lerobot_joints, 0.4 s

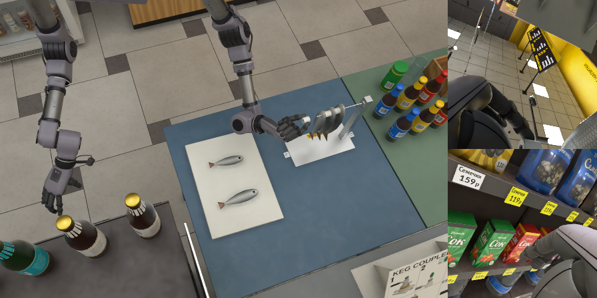R joints 3 -3 80 153 38 -141, 526 -172 45, 21 -1 -98, 89 -40 20, 96, tips 15 -12 123, 26 105 124, 5 106 125, -16 106 122, -40 102 103. L joints -12 27 59 -103 -83 43, 294 621 266, -31 81 50, -95 -25 -18, 6, tips 14 -31 124, 21 -59 125, 5 -45 63, -12 -42 56, -28 -40 51. Torso joints 629. Base. Camera 913 346 1340, -42 1 -91, -4 100 3
{"right_j1.pos": 2.7, "right_j2.pos": -3.1, "right_j3.pos": 79.8, "right_j4.pos": 152.5, "right_j5.pos": 38.1, "right_j6.pos": -141.0, "right_grip.pos": 100, "right_thumb_x.pos": 15.1, "right_thumb_y.pos": -12.1, "right_thumb_z.pos": 123.1, "right_index_x.pos": 25.9, "right_index_y.pos": 105.4, "right_index_z.pos": 124.4, "right_middle_x.pos": 5.0, "right_middle_y.pos": 106.3, "right_middle_z.pos": 125.3, "right_ring_x.pos": -16.1, "right_ring_y.pos": 106.2, "right_ring_z.pos": 121.7, "right_little_x.pos": -39.7, "right_little_y.pos": 102.0, "right_little_z.pos": 103.2, "left_j1.pos": -11.9, "left_j2.pos": 27.1, "left_j3.pos": 58.6, "left_j4.pos": -103.2, "left_j5.pos": -83.5, "left_j6.pos": 42.9, "left_grip.pos": 6, "left_thumb_x.pos": 14.3, "left_thumb_y.pos": -31.3, "left_thumb_z.pos": 124.0, "left_index_x.pos": 21.5, "left_index_y.pos": -58.8, "left_index_z.pos": 125.3, "left_middle_x.pos": 5.0, "left_middle_y.pos": -44.9, "left_middle_z.pos": 62.8, "left_ring_x.pos": -11.7, "left_ring_y.pos": -42.0, "left_ring_z.pos": 56.4, "left_little_x.pos": -27.6, "left_little_y.pos": -39.6, "left_little_z.pos": 50.8, "t1.pos": 629.0, "forward.pos": 0.0, "left.pos": 0.0, "turn_left.pos": 0.0}

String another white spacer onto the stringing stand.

{"right_j1.pos": 2.6, "right_j2.pos": -3.1, "right_j3.pos": 79.8, "right_j4.pos": 152.6, "right_j5.pos": 38.1, "right_j6.pos": -141.0, "right_grip.pos": 100, "right_thumb_x.pos": 15.0, "right_thumb_y.pos": -12.0, "right_thumb_z.pos": 123.1, "right_index_x.pos": 25.9, "right_index_y.pos": 105.4, "right_index_z.pos": 124.4, "right_middle_x.pos": 5.0, "right_middle_y.pos": 106.3, "right_middle_z.pos": 125.3, "right_ring_x.pos": -16.1, "right_ring_y.pos": 106.2, "right_ring_z.pos": 121.8, "right_little_x.pos": -39.7, "right_little_y.pos": 102.0, "right_little_z.pos": 103.2, "left_j1.pos": -12.0, "left_j2.pos": 28.0, "left_j3.pos": 56.9, "left_j4.pos": -105.4, "left_j5.pos": -83.4, "left_j6.pos": 43.1, "left_grip.pos": 0, "left_thumb_x.pos": 16.7, "left_thumb_y.pos": -42.6, "left_thumb_z.pos": 120.6, "left_index_x.pos": 20.5, "left_index_y.pos": -48.1, "left_index_z.pos": 120.8, "left_middle_x.pos": 5.0, "left_middle_y.pos": -44.9, "left_middle_z.pos": 62.7, "left_ring_x.pos": -11.6, "left_ring_y.pos": -42.0, "left_ring_z.pos": 56.3, "left_little_x.pos": -27.4, "left_little_y.pos": -39.7, "left_little_z.pos": 50.7, "t1.pos": 629.1, "forward.pos": 0.0, "left.pos": 0.1, "turn_left.pos": 0.0}
